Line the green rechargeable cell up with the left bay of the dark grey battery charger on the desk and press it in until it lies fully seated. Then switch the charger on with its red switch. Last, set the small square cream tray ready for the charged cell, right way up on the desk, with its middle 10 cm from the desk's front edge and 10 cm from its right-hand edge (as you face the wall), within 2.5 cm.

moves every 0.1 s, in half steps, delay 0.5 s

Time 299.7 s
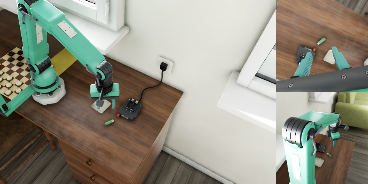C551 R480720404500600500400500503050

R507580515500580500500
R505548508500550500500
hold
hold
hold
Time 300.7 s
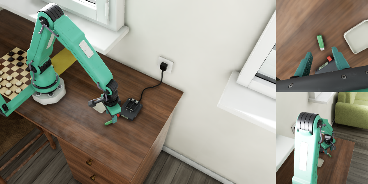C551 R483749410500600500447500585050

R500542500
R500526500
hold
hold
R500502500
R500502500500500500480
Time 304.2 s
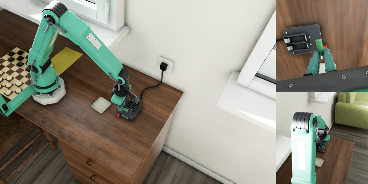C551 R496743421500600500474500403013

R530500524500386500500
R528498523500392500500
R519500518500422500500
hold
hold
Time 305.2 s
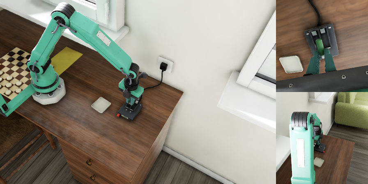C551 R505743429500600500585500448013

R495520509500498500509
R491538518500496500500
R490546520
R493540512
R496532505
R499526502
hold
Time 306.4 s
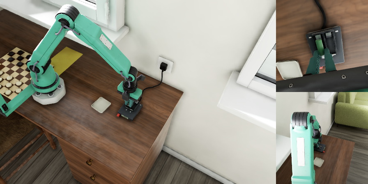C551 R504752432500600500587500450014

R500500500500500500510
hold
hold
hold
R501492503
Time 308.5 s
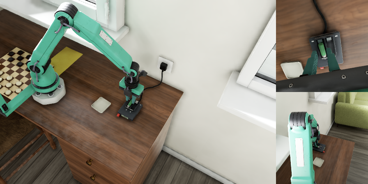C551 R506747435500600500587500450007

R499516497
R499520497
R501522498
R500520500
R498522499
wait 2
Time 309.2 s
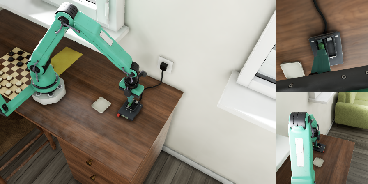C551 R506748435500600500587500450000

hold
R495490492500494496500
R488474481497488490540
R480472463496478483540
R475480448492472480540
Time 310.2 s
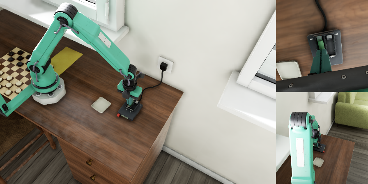C551 R504748431506600499590494457023

R485504471492488493500
R494502487
hold
hold
hold
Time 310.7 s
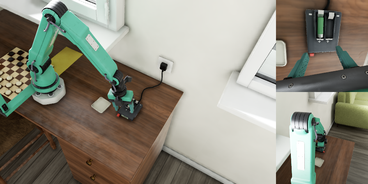C551 R498749419521598493595478480070

R500522500
R500544500
R500556500
R500550500
R500534500
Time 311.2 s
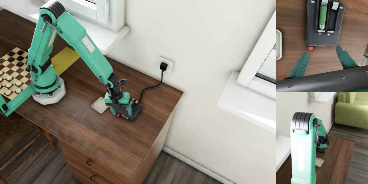C551 R497749416523597491596476484070

hold
R497514501500500500495
hold
hold
hold
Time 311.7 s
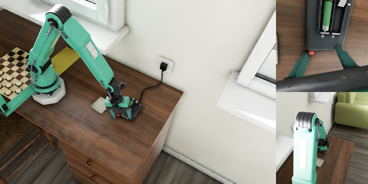C551 R497757416524597491595475484070

R497514501500500504500
R498512499504498512500
R498508499507496522494
R498506499510496529500
R498504499513498535500
R499504502513504535500
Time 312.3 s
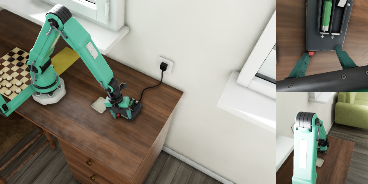C551 R497757416524597491595475484067

R499504502513508533509
R499496502509510522500
R497488501506506513515
R496472500502504505500
R496458500500502500500
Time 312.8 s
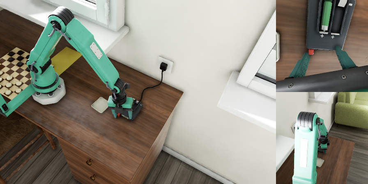C551 R497755416509600497598491484066

R497462501
hold
hold
hold
hold
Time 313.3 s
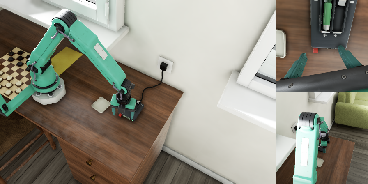C551 R497752417499600500598501480080

R478494513500508500530
R455488528500518500500
R428484546500530500500
R411484556500538500500
R400488561500542500500
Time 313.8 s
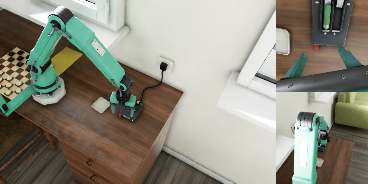C551 R497749417500600500598500480080

R397494564500544500500
R403500560500540500500
R417504552500534500500
R442504536501524503500
hold
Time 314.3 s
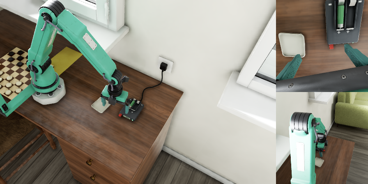C551 R483746425500600500592500461110

hold
hold
R500500500500500500500
hold
hold
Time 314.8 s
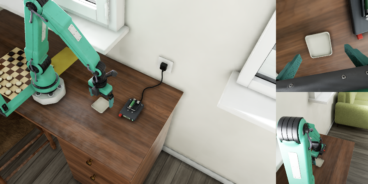C551 R468747434500600500581500442110

R499524502500500500494
R499546502
R499564502
R499566502
R499552502
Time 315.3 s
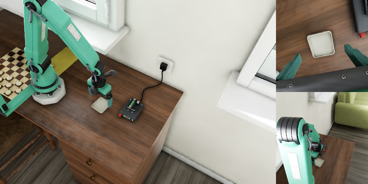C551 R468747434500600500581500441110

R499534502
hold
R500506500
hold
R500500500500500500467
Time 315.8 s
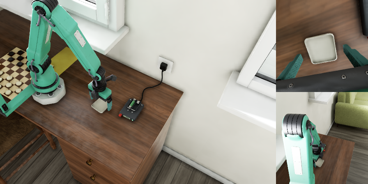C551 R468757435499600500581501441104

hold
hold
hold
hold
hold
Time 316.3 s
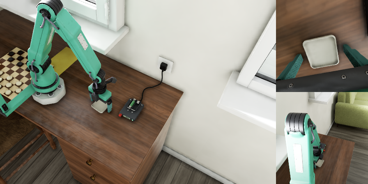C551 R468759435500600500581500441104

hold
R501500498500500500495
hold
hold
R500500500
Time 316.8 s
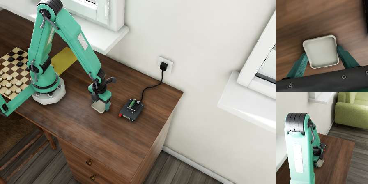C551 R468759435500600500581500441075

hold
hold
R503472493
R509444482
R523428455
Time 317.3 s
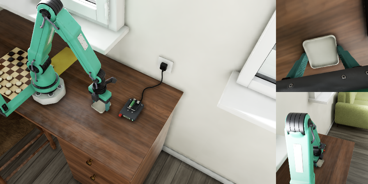C551 R468759435500600500581500441075

R537432429
R548452405500500500500
R556474391
R558490383
R560498379
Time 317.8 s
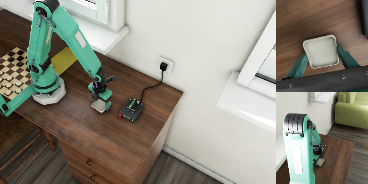C551 R469753432500600500581500442075

R560500379
R561500377
R561500377
R562502380
R561514382
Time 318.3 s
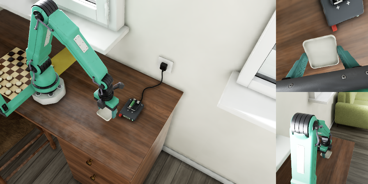C551 R480747411500600500581500442075

R556528389
R546548406
R535564430
R522562457
R514550475
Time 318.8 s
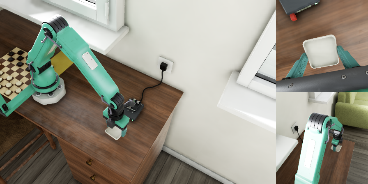C551 R493747387500600500581501442075

hold
R502514494
hold
hold
hold
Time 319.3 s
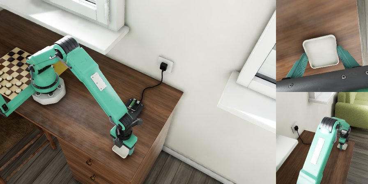C551 R500758373500600500581500442075

R499500502500500500535
hold
hold
hold
R500496500
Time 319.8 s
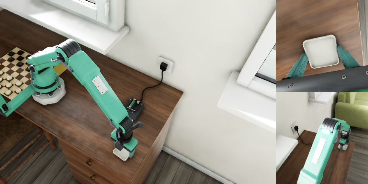C551 R500759372500600500581500442075

R500470500
R497438501
R494404504
R488382510
R481378516
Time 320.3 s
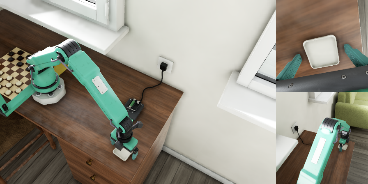C551 R500759373500600500581500442110

R478388519
R482424515
R488458508
hold
hold
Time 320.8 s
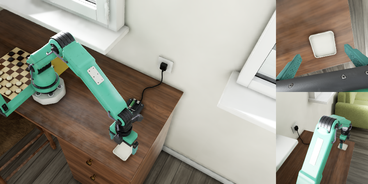C551 R499742374500600500581500442110

R500500500
hold
hold
hold
hold
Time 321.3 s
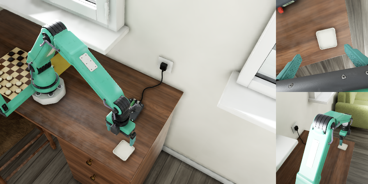C551 R496732376500600500581500442110

hold
hold
hold
hold
hold
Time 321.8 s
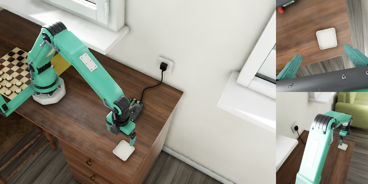C551 R496732376500600500581500442110

hold
hold
hold
hold
hold
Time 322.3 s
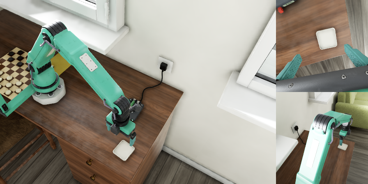C551 R496732376500600500581500442110

hold
hold
hold
hold
hold
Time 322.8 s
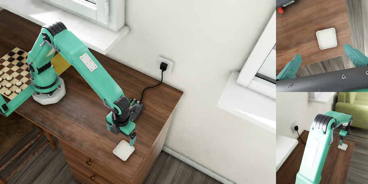C551 R496732376500600500581500442110

done
